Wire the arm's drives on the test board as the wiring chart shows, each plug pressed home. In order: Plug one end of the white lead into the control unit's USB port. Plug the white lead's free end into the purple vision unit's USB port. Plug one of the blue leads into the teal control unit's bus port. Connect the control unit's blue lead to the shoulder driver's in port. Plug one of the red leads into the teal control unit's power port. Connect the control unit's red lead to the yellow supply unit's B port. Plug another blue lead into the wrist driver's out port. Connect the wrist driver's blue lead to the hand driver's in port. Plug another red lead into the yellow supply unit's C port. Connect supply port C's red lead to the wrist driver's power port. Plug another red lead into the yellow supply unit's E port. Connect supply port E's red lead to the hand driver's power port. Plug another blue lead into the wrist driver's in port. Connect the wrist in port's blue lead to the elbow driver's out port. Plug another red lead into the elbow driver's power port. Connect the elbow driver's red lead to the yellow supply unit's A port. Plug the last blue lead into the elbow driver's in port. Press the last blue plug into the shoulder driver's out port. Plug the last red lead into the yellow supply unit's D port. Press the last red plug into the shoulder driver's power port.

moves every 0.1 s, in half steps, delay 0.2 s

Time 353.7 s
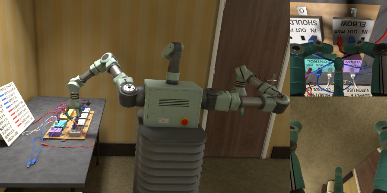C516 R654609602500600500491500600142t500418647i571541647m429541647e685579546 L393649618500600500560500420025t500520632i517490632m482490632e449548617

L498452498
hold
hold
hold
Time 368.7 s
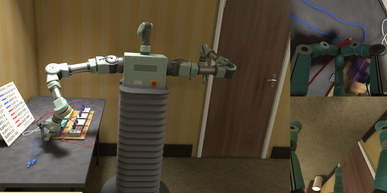C516 R617586702500600500491500600142t500418647i571541647m429541647e649556647 L363664569450586513417448522004t500512631i509497633m492497633e364572609

L500462498t500498499i491503494m509503494
L500424500t500496498i489504493m511504493
L498390500
L500380500m512504493
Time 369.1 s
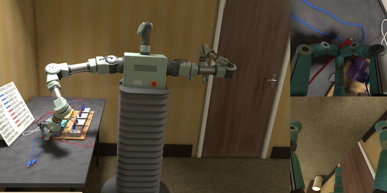C516 R616586702500600500491500600142t500418647i571541647m429541647e649556647 L363663569450586513417448522003t500511630i508498633m491497633e363571609

L500374500t500497499i488504492
L500372500
L500372500m512504492
L500372498
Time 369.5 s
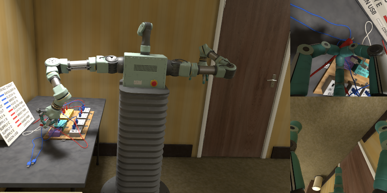C516 R616586702500600500491500600142t500418647i571541647m429541647e649556647 L363642569450586513417449522002t500510630i508499633m492499633e360563616

L498380498
L494390498
L484412498
L476436496
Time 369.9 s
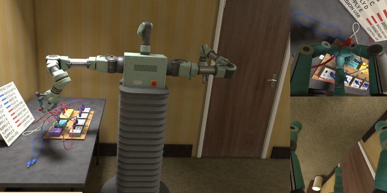C516 R616586702500600500491500600142t500418647i571541647m429541647e649556647 L363619569450586513417449522001t500510630i508499633m492499633e359558622

L480464496502500500500
hold
hold
hold
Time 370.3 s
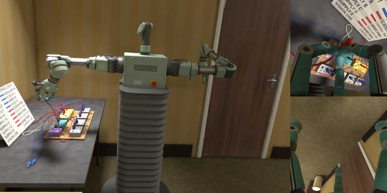C516 R616586702500600500491500600142t500418647i571541647m429541647e649556647 L360606569451586513417449522001t500510630i508499633m492499633e359557624

hold
hold
hold
B502498500
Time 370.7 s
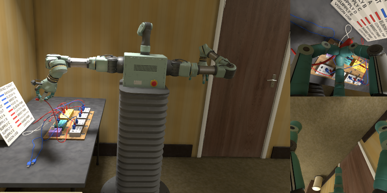C516 R616586702500600500491500600142t500418647i571541647m429541647e649556647 L360605569450586514417449522001t500510630i508499633m492499633e359557624

B506490500
B513480500
B520470500
L512488508 B527461500
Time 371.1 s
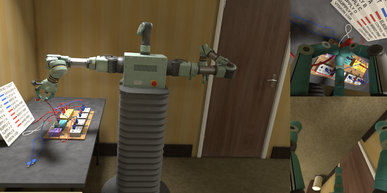C516 R617585702500600500491500600142t500418647i571541647m429541647e650556648 L360606569451586514417449522001t500510630i508499633m492499633e360557625

B531454500
B534450500
B536447500
B536447501
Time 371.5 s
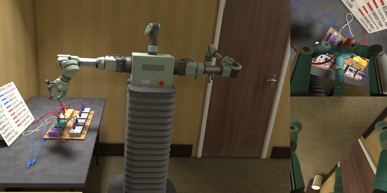C516 R633586715500600500491500600142t500418647i571541647m429541647e665556660 L376605582450586514417449522001t500510630i508499633m492499633e375557637

B534450501
B531454500
B526460500
B521468500
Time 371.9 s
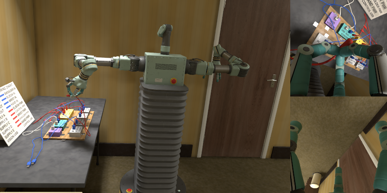C516 R654586733500600500490500600142t500418647i571541647m429541647e686556678 L397605599450586513417448522001t500510630i508499633m492499633e396557654

B515478500
B508489500
hold
hold
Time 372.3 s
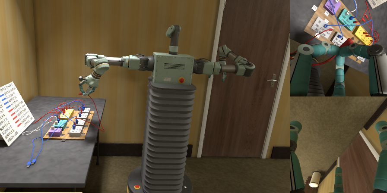C516 R668586744500600499490501600142t500418647i571541647m429541647e699556689 L411604611450586513417448522001t500510630i508499633m492499633e409557665

hold
hold
hold
hold
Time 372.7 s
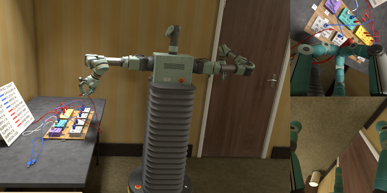C516 R667585744500600500490500600142t500418647i571541647m429541647e700556689 L410606610451586514417449522001t500510630i508499633m492499633e410557665

hold
hold
hold
hold
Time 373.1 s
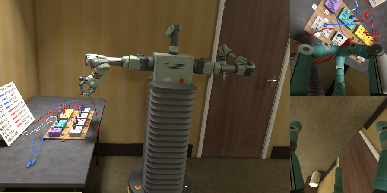C516 R668586745500600500490500600142t500418647i571541647m429541647e700556690 L411605611450586513417448522001t500510630i508499633m492499633e410557665

L466498508490508494500
L430496518478516490500
L398496530470524484500
L390498538466526480500
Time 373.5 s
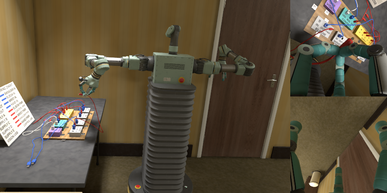C516 R667586744500600500490500600142t500418647i571541647m429541647e700556690 L409605611451586513417450523001t500510630i508499633m492499633e410557667

L388498550464526478500
L392498560464528478500e508526604
L402498572466528478500e512534598
L412498584468528476500e516540590
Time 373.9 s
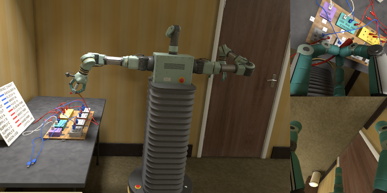C516 R667586744500600500490500600142t500418647i571541647m429541647e700556690 L390605617463593502417466545001t500510630i508499633m492499633e409557686

L422498594470528474500e520540584
L428498600472530474500
L432502602472530474500
L434510600474530472500
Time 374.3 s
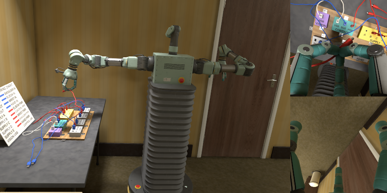C516 R667586744500600500490500600142t500418647i571541647m429541647e700556690 L373605632477596487424490564001t500510630i508499633m492499633e412563703

L440532592476530470500
L448558578478530470500
L464588554478530470500
L478606532478528468500
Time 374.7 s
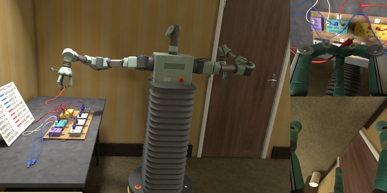C516 R667586744500600500490500600142t500418647i571541647m429541647e700556689 L362608651491596474439516577001t500510630i508499633m492499633e415568713

L490616514480528466500e504568470
L496618506482528466500
L500610500484526468500
L500600498488520472500
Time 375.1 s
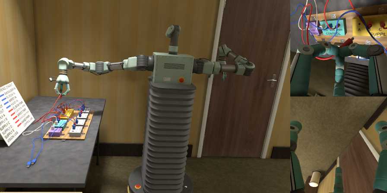C516 R667586744500600500490500600142t500418647i571541647m429541647e700556689 L357626658505592460459538583001t500510630i508499633m492499633e417579711

L500582498492512482500
L500564500
L502538500
hold
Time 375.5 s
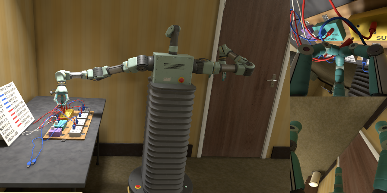C516 R667586744500600500490500600142t500418647i571541647m429541647e700556689 L357646658515586451479551583001t500510630i508499633m492499633e416587701

hold
hold
hold
hold
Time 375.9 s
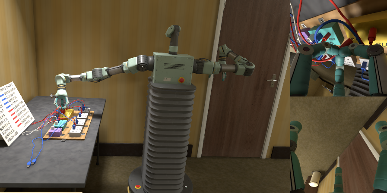C516 R667586744500600500490500600142t500418647i571541647m429541647e700556689 L357650658515586451479552583001t500509630i508499633m492498633e416588698

R502500498
R502506498e500508500 L502498500e500506506
R502516498e500516502 Le500512510
R502524498e500526502 Le500518516
R500530498e500532502 Le500522518
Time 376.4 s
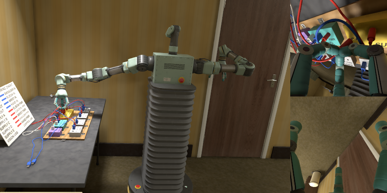C516 R667587744500600500490500600142t500418647i571541647m429541647e700556689 L357651658515586451479551583001t500509630i508499633m492498633e416588698

R500536498e500538502 L500496500e500526520
R500540498e500544502 Le498528520
R502544498e500548502 Le498530520
R502544498e500548502 L502496498e498528518
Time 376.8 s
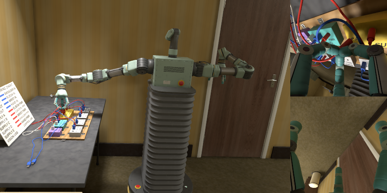C516 R667593744500600500490500600142t500418647i571541647m429541647e700561689 L357651658515586451479551583001t500509630i508499633m492498633e416592701

R502544498e500548502 Le498526516
R502542498e500544502 Le498524514
R502540498e500542502 Le498524512
R500536498e500536502 Le498522510
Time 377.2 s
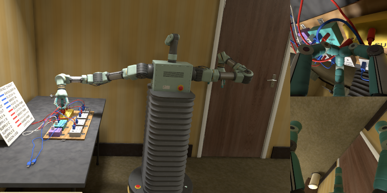C516 R667602744500600500490500600142t500418647i571541647m429541647e700570689 L357651658515586451479551583001t500509630i508499633m492498633e415597704

R500528498e500530502 L502498498e498518508
R500522498e500524502 L502498498e498512506
R502514498e500516502 Le500508504
R502506498
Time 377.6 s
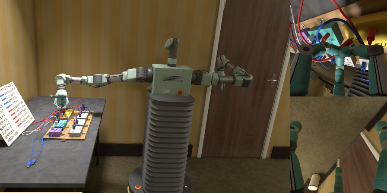C516 R667608744500600500490500600142t500418647i571541647m429541647e700577689 L357651658515586451479551583001t500509630i508499633m492499633e415601706

hold
hold
hold
L500512502492502500500
L498522504484502498500
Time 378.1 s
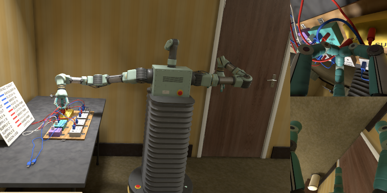C516 R667609744500600500490500600142t500418647i571541647m429541647e700579689 L357651658515586451479551583001t500509630i508499633m492499633e415602706

L496526506482500498500
L496524506488500500500t500497498i487504491
L500518502492500500500m513504491
L506516500
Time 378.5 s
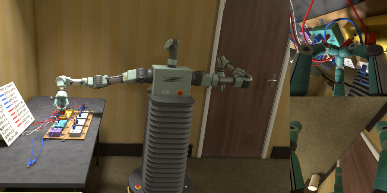C516 R667609744500600500490500600142t500418647i571541647m429541647e700579689 L356653658516581444480558579001t500509630i508498634m492498633e415604705

L508514498
L508514498t500497498
L506512500i487505491m513505491
L506512500
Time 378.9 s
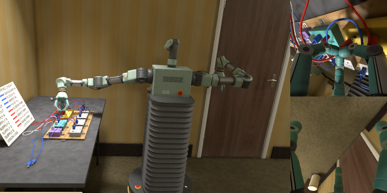C516 R668610744500600500490500600142t500418647i571541647m429541647e700579689 L357655658516580443479560578001t500508630i508498634m492498634e416606705

L502514500
L500516500
L498512504
L498508510
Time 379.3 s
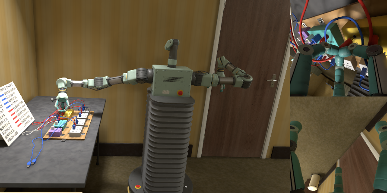C516 R668610744500600500490500600142t500418647i571541647m429541647e700579689 L358656658516580443479559578001t500508630i508498634m492498634e416607706

L496508516
L496508518
L494508520t500497498
L496510520504502500500
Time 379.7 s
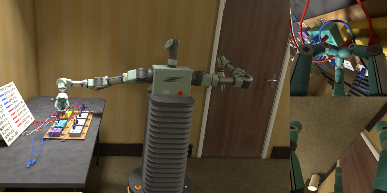C516 R668610744500600500490500600142t500418647i571541647m429541647e700579689 L357656658516580442479560577000t500508630i508497634m492497634e416607705

L496510516514502504500
L498512510528502508500i486506491
L500512506536502510500
L500512504540502510500
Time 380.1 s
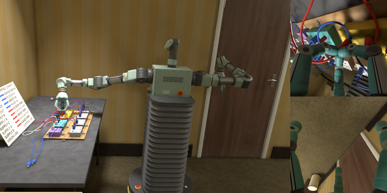C516 R668610744500600500490500600142t500418647i571541647m429541647e700579690 L356656660515583446478556580000t500507631i508497634m492497634e416606706

L502512504542502510500
L500512504542504510500
L500512504542502512500m514507491
L500510504542502512500
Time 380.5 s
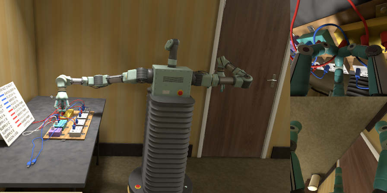C516 R668610744500600500490500600142t500418647i571541647m429541647e700579689 L356656660509594467475535590001t500507631i508497634m492496634e415603707

L500508500540502512500
L500506500538502510500
L500506502528502508500
hold
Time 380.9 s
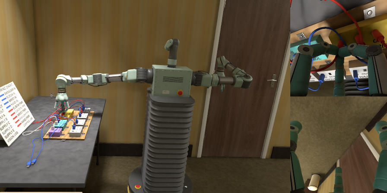C516 R668610744500600500490500600142t500418647i571541647m429541647e700579689 L356657661502600490475510596001t500508631i509497634m491497634e414599705

hold
hold
hold
L498506504t500495497i484507489m516506489
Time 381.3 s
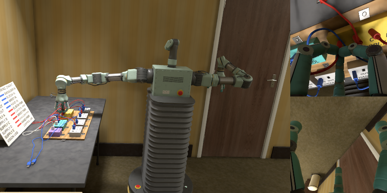C516 R668610744500600500490500600142t500418647i571541647m429541647e700579689 L356657661500600499475501597002t500508631i509498634m491498634e413597703

L496508506t500493495i481508486m519508486
L496510508i481508485m519508485
L498512506t500492494
L498516506
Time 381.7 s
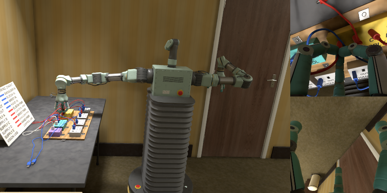C516 R668610744500600500490500600142t500418647i571541647m429541647e700579689 L356657661500600499475501597002t500508631i509498634m491498634e413597703

L498520504
L498524506
L498528506
L498526506
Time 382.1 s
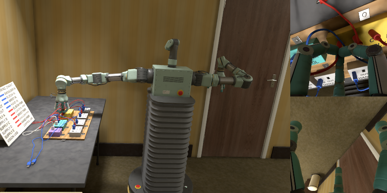C516 R668610744500600500490500600142t500418647i571541647m429541647e700579690 L356658661499600499475501597002t500508631i509498634m491498634e413597702

L498528506
hold
L496526506
L496518506
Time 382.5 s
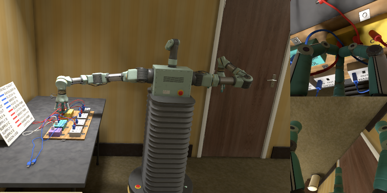C516 R668610744500600500490500600142t500418647i571541647m429541647e700579689 L356659661499600499474500597002t500509630i509498634m491498634e413597702

L498510506t500492496m519508486
L498508506t500497497i487505490m513505490
Lt500505501i499498496m501498496
Lt500510502i508493498m493493498
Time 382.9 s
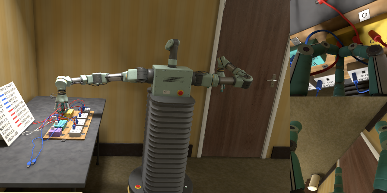C516 R668610744500600500490500600142t500418647i571541647m429541647e700579690 L356659662499600500475500597002t500509631i509498634m491498634e413597702

Lt500512503i509492499m491492499
Lt500510503i509493501m491492501
Lt500507502i504497501m496497501
hold
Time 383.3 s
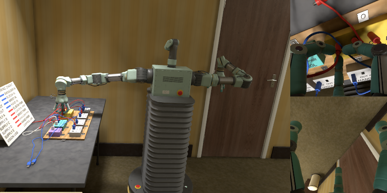C516 R667609744500600500490500600142t500418647i571541647m429541647e700579689 L356660662500600500475500597019t500518632i515491632m485492632e413597702

Lt500504501
Lt500503501
hold
Lt500502501
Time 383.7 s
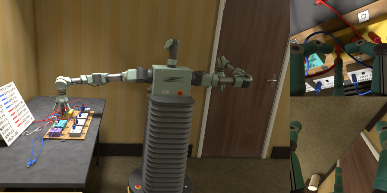C516 R667609744500600500490500600142t500418647i571541647m429541647e700579689 L356660662500600500475500597026t500522632i518490633m482489632e413597702

Lt500501501
hold
L502494500t500506501i504498500m496498500
L500464500t500516502i511494502m489494502
L500428500t500523508i518490512m482490512
L500400500t500529513i514492511m486492511
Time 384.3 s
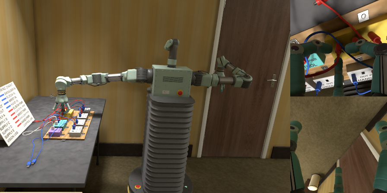C516 R667609744500600500490500600142t500418647i571541647m429541647e700579689 L356659662500600500475500597030t500523633i520489633m481489632e413597702

L504392498t500521510i510494509m490494509
L504402496t500502504
L502420496t500491500
L500452496t500490499
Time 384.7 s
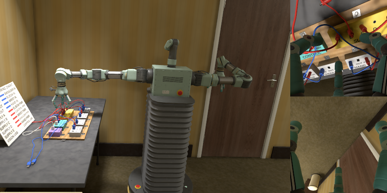C516 R667609744500600500490500600142t500418647i571541647m429541647e700579689 L356642663500600500475500597076t500554646i537479645m463479645e412589704

L500478496
hold
hold
hold
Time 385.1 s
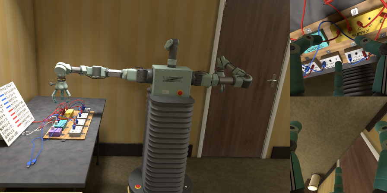C516 R667609744500600500490500600142t500418647i571541647m429541647e700579689 L356634662500600500475500597071t500543645i538478646m463478646e412583704

hold
hold
L504496498
hold
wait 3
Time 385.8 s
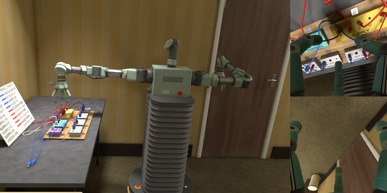C516 R667609744500600500490500600142t500418647i571541647m429541647e700579689 L356634662500600500475500597070t500543645i538478646m463478646e412583704

B495501500
B487503500
B478506500
L500500490 B469509499
B460511499
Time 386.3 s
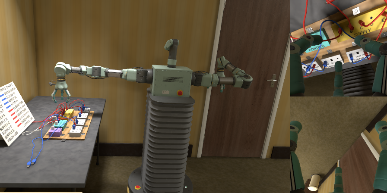C516 R667610742500600499490501600142t500418647i571541647m429541647e699579687 L356634660500600499475501597070t500543645i538478646m463478646e411583701

B453513500
B447514500
B442516499
B438517499
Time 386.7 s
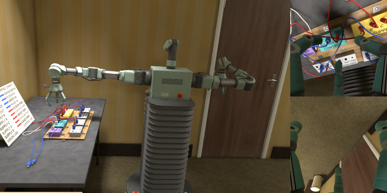C516 R664609722500600500491500600142t500418647i571541647m429541647e696580669 L352634640500600500475500597070t500543645i538478646m463478646e408583684

B435518499
B433518499
B433518499
B434518499
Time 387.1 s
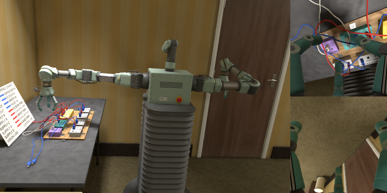C516 R659609694500600500491500600142t500418647i571541647m429541647e692579642 L347634613500600500476500597070t500543645i538478646m463478646e404583658

B437518499
B441516500
B446515500
B451513499
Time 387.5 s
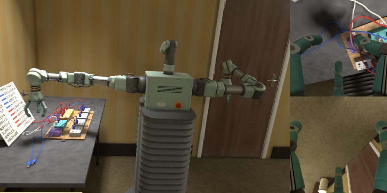C516 R654609665500600500491500600142t500418647i571541647m429541647e687579613 L342634585500600500476500597070t500543645i538478646m463478646e399583630

B459511499
B467509500
B476507500
B485504500
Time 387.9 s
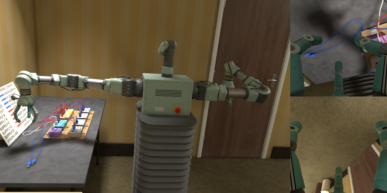C516 R650609644500600500491500600142t500418647i571541647m429541647e683579592 L338634565500600500476500597070t500543645i538478646m463478646e395583608

B493502500
hold
hold
hold
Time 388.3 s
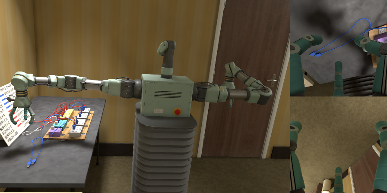C516 R649609638500600500491500600142t500418647i571541647m429541647e681579584 L337634559500600500476500597070t500543645i538478646m463478646e394583601

hold
hold
hold
hold
